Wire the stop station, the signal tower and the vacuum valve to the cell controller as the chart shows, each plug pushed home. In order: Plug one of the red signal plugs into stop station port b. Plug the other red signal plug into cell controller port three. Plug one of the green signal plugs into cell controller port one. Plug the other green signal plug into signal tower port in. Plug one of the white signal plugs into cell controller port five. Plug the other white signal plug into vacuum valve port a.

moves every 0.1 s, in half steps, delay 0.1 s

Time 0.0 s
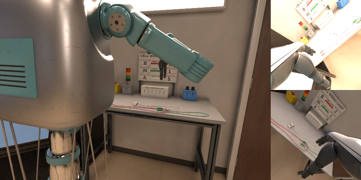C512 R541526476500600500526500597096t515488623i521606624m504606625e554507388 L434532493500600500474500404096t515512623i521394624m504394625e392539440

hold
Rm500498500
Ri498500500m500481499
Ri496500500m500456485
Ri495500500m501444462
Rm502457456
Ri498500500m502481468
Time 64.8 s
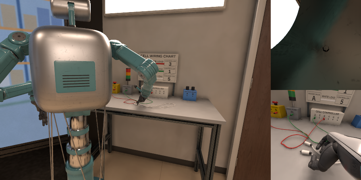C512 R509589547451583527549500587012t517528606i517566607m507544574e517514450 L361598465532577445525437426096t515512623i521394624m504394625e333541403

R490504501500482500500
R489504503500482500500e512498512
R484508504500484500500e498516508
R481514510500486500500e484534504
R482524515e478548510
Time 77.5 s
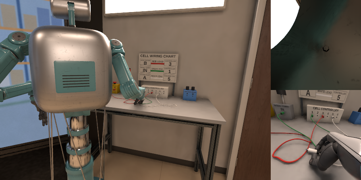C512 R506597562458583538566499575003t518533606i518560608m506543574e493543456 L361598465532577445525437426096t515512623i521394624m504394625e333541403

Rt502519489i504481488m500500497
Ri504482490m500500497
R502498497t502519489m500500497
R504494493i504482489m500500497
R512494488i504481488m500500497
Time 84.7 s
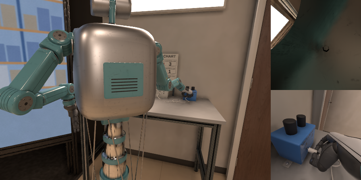C512 R627587594517584551595500469002t518535606i519558608m507546562e553544516 L419598446532577445525437426096t515512623i521394624m504394625e392541384

R502496517t502513494i502488493
R502496517t503515492i503486491
R502496517t503517491i503484490
R501496519t504518489i503482488
R501496522t505520488i504480487
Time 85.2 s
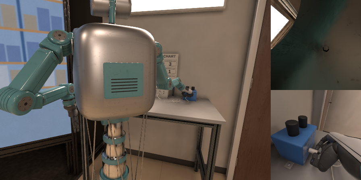C512 R627586596517584551595500468001t516535606i519558608m507546562e554543518 L419598446532577446525437426096t515512623i521394624m504394625e392541384

R501496522
R502498517
Rt504520489
hold
hold
R500500504
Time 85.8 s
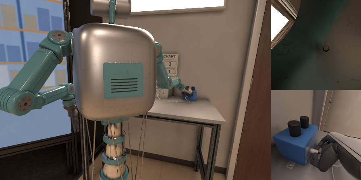C512 R627586597517584551595500468001t516536605i518558608m507546562e554542520 L419598446532577446525437426096t515512623i521394624m504394625e392541384

R499500497
R500500496
Rt502515491i503484490
Rt500505497i501494497
R499500502t499500500i500501500
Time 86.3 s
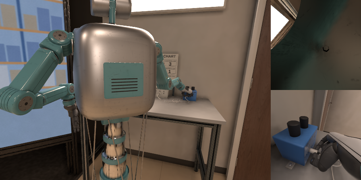C512 R627586596517584551595500469002t517535606i519558608m507546562e554543518 L419598446532577445525437426096t515512623i521394624m504394625e392541384

Rt499499500
Rt500498500i500502500
Rt500497500i500502499
R500502500t500494501i499506499m500499502
Rt500493500i499507499m500498506
Rt501497500i499505500m500498507
Ri500501500m500498507
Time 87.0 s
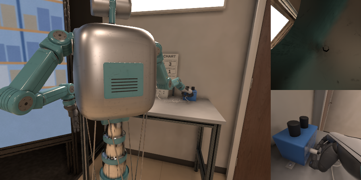C512 R627586596517584551595500469012t516527606i517566607m507544566e554543518 L419598446532577445525437426096t515512623i521394624m504394625e392541384

R499498497m500500506
R495482488m500500505
R492466474
R487452458e493528457
R484446444
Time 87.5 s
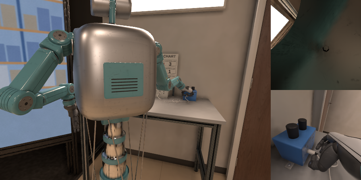C512 R626581593517584552595500469011t517528606i518566607m507543574e553547513 L419598446532577445525437426096t515512623i521394624m504394625e392541384

R481440438
R479440437t499497500i499503500
R483442442t499491501i499509500
R486448448t498487503i498514503
R489458459t497484510i498516511
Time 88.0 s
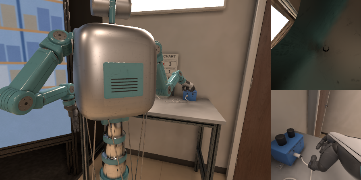C512 R621566577517584552595500469019t517523607i517572608m507543574e550553503 L419598446532577445525437426096t515512623i521394624m504394625e392541384

R490468469t499485515i499513515
R494482483t500488513
Ri500504506
Rt500498502
hold
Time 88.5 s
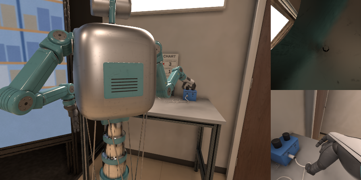C512 R619561572517584552595500469047t515504623i515589624m507543574e549553501 L419598446532577445525437426096t515512623i521394624m504394625e392541384

hold
hold
hold
hold
hold
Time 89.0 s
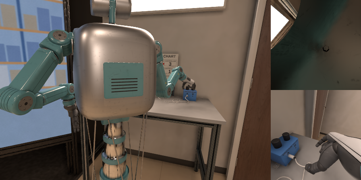C512 R619561572517584551595500469047t515504623i515589624m507543574e550553501 L419598446532577445525437426096t515512623i521394624m504394625e392541384

hold
hold
hold
hold
hold
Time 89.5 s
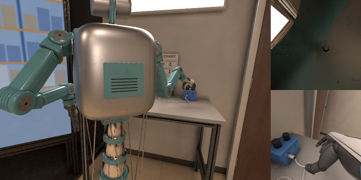C512 R619561572517584551595500469047t515504623i515589624m507543574e550553501 L419598446532577445525437426096t515512623i521394624m504394625e392541384

done
